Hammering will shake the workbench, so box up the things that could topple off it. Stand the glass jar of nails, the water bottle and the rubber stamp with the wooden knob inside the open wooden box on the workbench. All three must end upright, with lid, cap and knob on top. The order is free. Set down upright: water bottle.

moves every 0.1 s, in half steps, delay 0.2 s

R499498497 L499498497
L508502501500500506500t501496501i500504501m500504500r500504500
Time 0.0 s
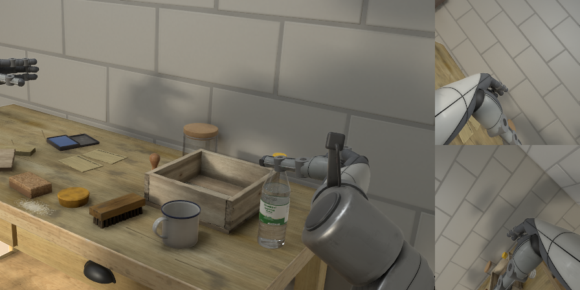C518 R531559422451504587587506549104t509490633i525612635m507613635r489613631e496610309 L395556526599496511511505401104t509510633i525388635m506387635r489387631e278576448

L524508504501502517500t501493501i500507501m500507500r500507500
L542512507502504526500t502490500i500510500m500510500r500510500
L551516510502504532500t502490500i500510500m500511500r500511500
L558518510501504536500t502490500i500510500m500511500r500511500
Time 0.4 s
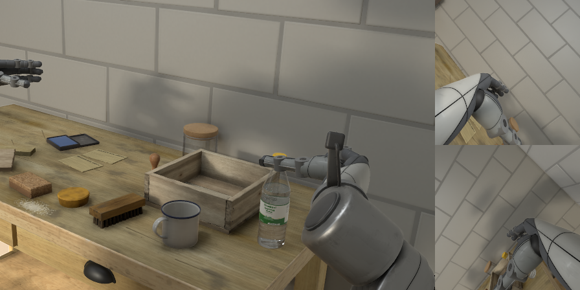C518 R531559422451504587587506549104t509490633i525612635m507613635r489613631e496610309 L399558527599507509509507401092t510503634i525395636m506394635r489394631e279573455

L558520510500504538500t502490500i500510500m500511500r500511500
L558520510502504539500t502490500i500510500m500511500r500511500
L560520511502504539500t500499500i500499500m500501500r500505500e540426595
L560518511502506539500t500494500i500502500m500502500r500505500e549418594
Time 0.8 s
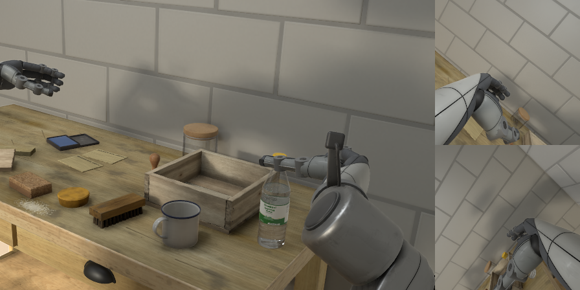C518 R531559422451504587587506549104t509490633i525612635m507613635r489613631e496610309 L411564529595532506503508400066t512490634i525408636m506408635r489408631e284565472

L560520509500506538500t500499500m500502500r500501500e559414591
L560520509500504538500t501496500m500505500r500502500e570410588
L562520510503504537500i500504500e580394585
L562518510502504539500t500496500i500502500m500501500
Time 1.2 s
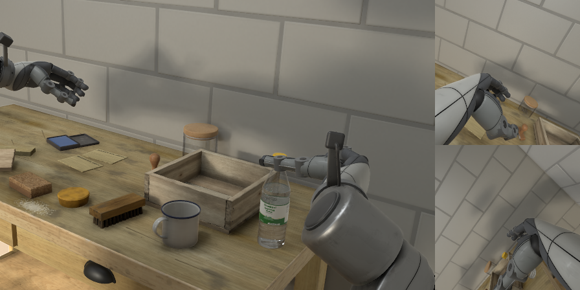C518 R531559422451504587587506549104t509490633i525612635m507613635r489613631e496610309 L423570532583556502497508400061t512487634i525410636m506411635r489411631e295548491

L563520508500506538500t501489499i500505499m500502499
L554516509501504534500t500499500i500501500m500501500e631294538
L539510511502502526500t500502500e640280504
L529506507503502522500m500499500
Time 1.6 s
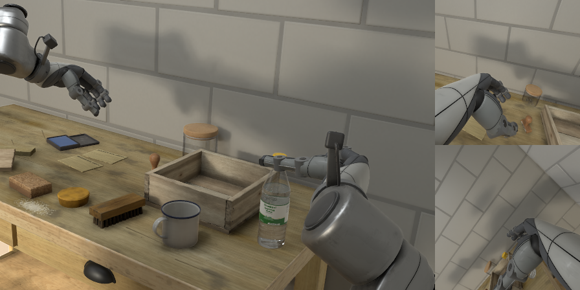C518 R531559422451504587587506549104t509490633i525612635m507613635r489613631e496610309 L436576535566575500491507401050t514480634i525414635m506414635r489412631e317516504

L531510502501502523500
L542514505501504528500
L556520510501504534500t500501500e643438488
L564522510501504536500e635470493
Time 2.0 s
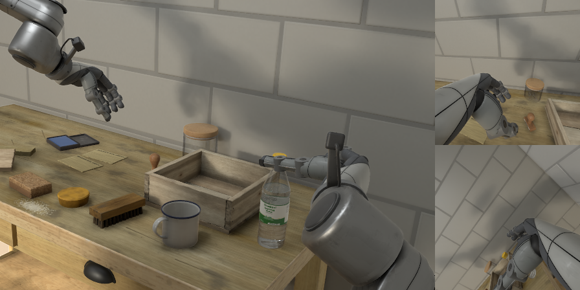C518 R531559422451504587587506549104t509490633i525612635m507613635r489613631e496610309 L444579537550587500488507401056t513485634i525413636m506413635r489412631e344487501

L564524510501504536500e620494499
L562522510503506537500e606512503
L560522509503506537500e594530508
L556520510502506532500e572550519
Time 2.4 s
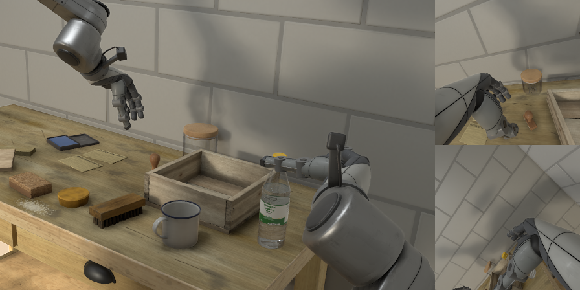C518 R531559422451504587587506549104t509490633i525612635m507613635r489613631e496609309 L455584540528596499484503401057t513485634i525413636m506413635r489412631e369484501

L546516509500504525500e546566528
L523510506499502515500e522550522
Le509526511
L499496497
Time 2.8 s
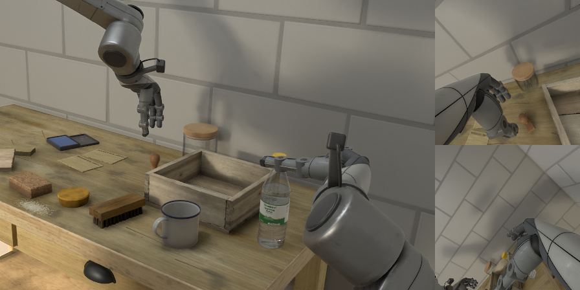C518 R531559422451504587587506549104t509490633i525612635m507613635r489613631e496610309 L464589542508600498481499402057t513485634i525413636m506413635r489412631e379494505

hold
hold
hold
hold
L497496497
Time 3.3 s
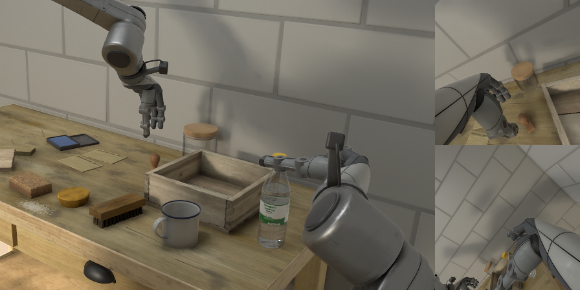C518 R531559422451504587587506549104t509490633i525612635m507613635r489613631e496610309 L464589542509600498481500402057t513485634i525413636m506413635r489412631e379495506

R499498497
L498496499
hold
hold
L499508497
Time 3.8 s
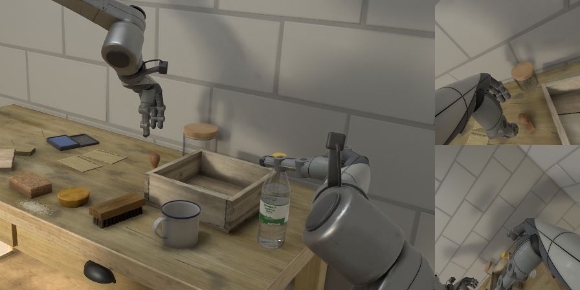C518 R531559422451504587587506549104t509490633i525612635m507613635r489613631e496610309 L464588542509600498481500402057t513485634i525413636m506413635r489412631e378495506

hold
hold
hold
hold
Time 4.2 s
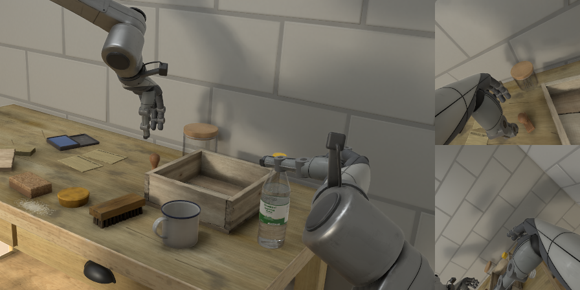C518 R531559422451504587587506549104t509490633i525612635m507613635r489613631e496610309 L464590542509600498481500402057t513485634i525413636m506413635r489412631e379495506

hold
L496474499
L494450500
L492442499
L492452498
L496470499
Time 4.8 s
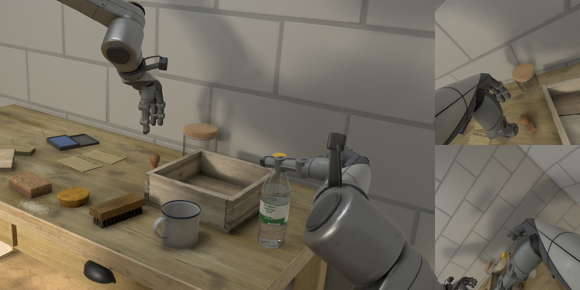C518 R531559422451504587587506549104t509490633i525612635m507613635r489613631e496610309 L463582542509600498481500402057t513485634i525413636m506413635r489412631e376492505

Le499504502
hold
hold
hold
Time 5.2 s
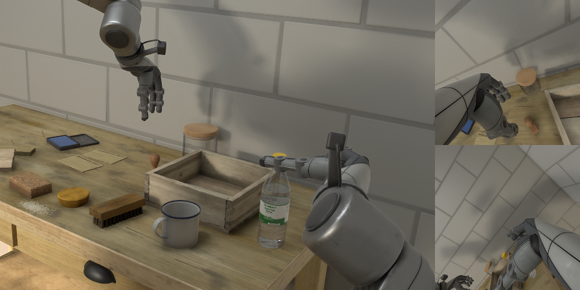C518 R531559422451504587587506549104t509490633i525612635m507613635r489613631e496610309 L462579542509600498481500402057t513485634i525413636m506413635r489412631e374492505

L496496499
L494490504503496499500
L488484511504494495500
L482478515502490492500e487488496
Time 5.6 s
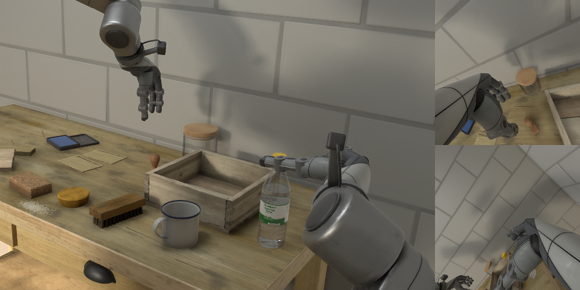C518 R531559422451504587587506549104t509490633i525612635m507613635r489613631e496610309 L462578542509600499482500402057t513485634i525413636m506413635r489412631e373492505

L475470524504488489500e481484494
L471462531504484487500e475480492
L464460534504480482500e469482492
L457456536502478480500e461480491
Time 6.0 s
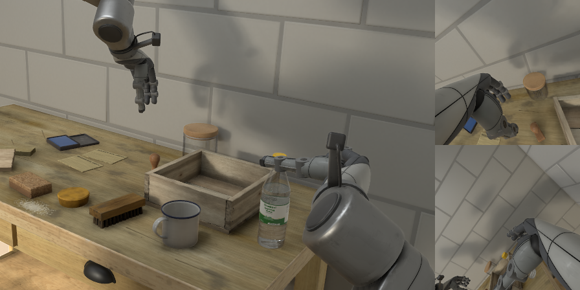C518 R531559422451504587587506549104t509490633i525612635m507613635r489613631e496610309 L458572547516599502490504401057t513485634i525413636m506413635r489412631e368488504

L452454539503476478500e455482490
L445454541502472473500e451484488
L441456540501470471500e445486488
L437458538500470468500e440490489
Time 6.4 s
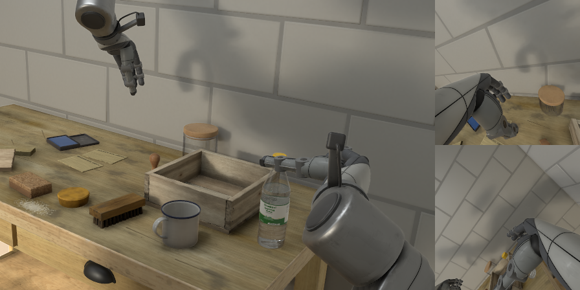C518 R531559422450504587587506549104t509490633i525612635m507613635r489613631e496610309 L449564556532594508509506401057t513485634i525413636m506413635r489412631e357485501

L434466535496468467500e438496490
L433474531493468464500e437504492
L436484528492468461500e437512494
L440494523490470461500e438520497
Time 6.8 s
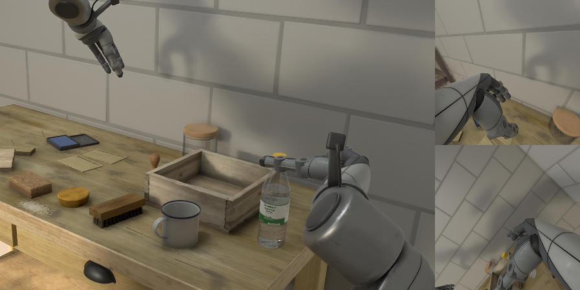C518 R531559422451504587587506549104t509490633i525612635m507613635r489613631e496610309 L436556564551584516532499405057t513485634i525413636m506413635r489412631e343484499

L447504514487472462500e441530500
L458514507485474462500e446536504
L468526500482478465500e453544508
L475534498485484474500e460554514
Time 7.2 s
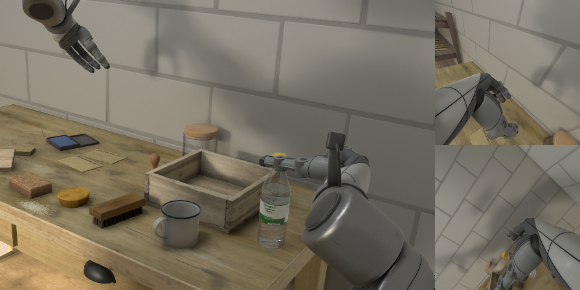C518 R531559422450504587587506549104t509490633i525612635m507613635r489613631e496610309 L426556568570568522547479414057t513485634i525413636m506413635r489412631e329491499

L481540500490494492500e467572523
L489546501496506511500e477584531
L503552499501518523500e492592537
L518554491501524530500e508592540
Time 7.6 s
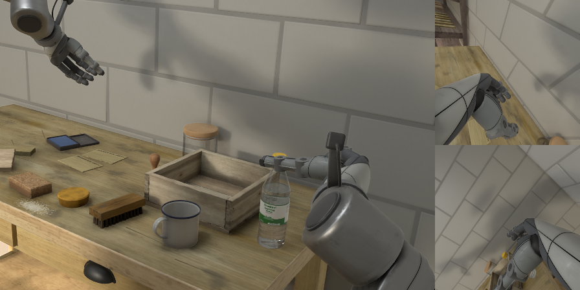C518 R531559422451504587587506549104t509490633i525612635m507613635r489613631e496610309 L423565568574564520549469419057t513485634i525413636m506413635r489412631e322503503

L535550482500528532500e526588542
L549546474502530532500e543576541
L559540467503532530500e554570541
L566532460503534530500e563558538
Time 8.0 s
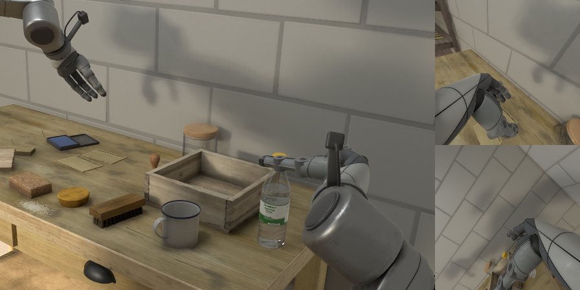C518 R531559422451504587587506549104t509490633i525612635m507613635r489613631e496610309 L428576565561579507538478410057t513485634i525413636m506413635r489412631e326520510

L569524457505536531500e569546533
L571514456507536530500e577534529
L570506453508534528500e576528525
L565500454508532526500e575518520
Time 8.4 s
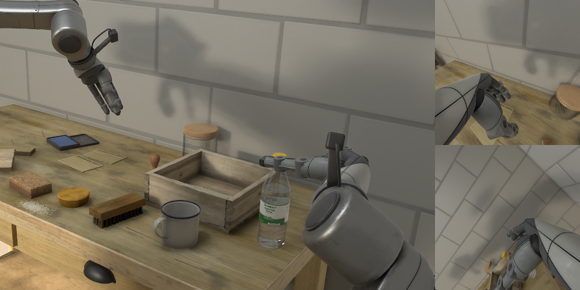C518 R531559422451504587587506549104t509490633i525612635m507613635r489613631e496610309 L444583556540592495515488402057t513485634i525413636m506413635r489412631e340529518

L560496457508532526500e575508516
L555490461509530524500e568500512
L548488463510526520500e565500508
L540484467509520518500e557500506
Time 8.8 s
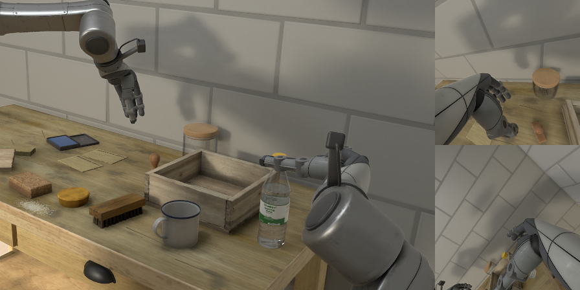C518 R531559422451504587587506549104t509490633i525612635m507613635r489613631e496610309 L454583549523597494497494400057t513485634i525413636m506413635r489412631e354531521

L533486471508518515500e549496503
L524488478507514511500
L518490485506510508500
L512490489503506505500
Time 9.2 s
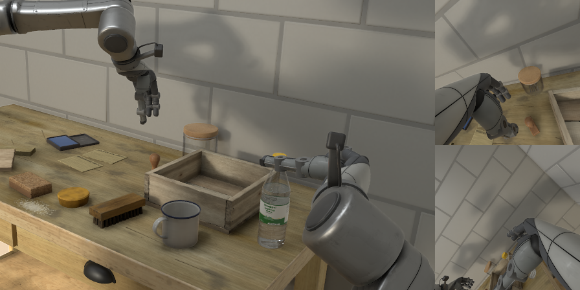C518 R531559422451504587587506549104t509490633i525612635m507613635r489613631e496610309 L461581543511599497484499401057t513485634i525413636m506413635r489412631e364530522

L504494493501504503500
hold
hold
L498502499
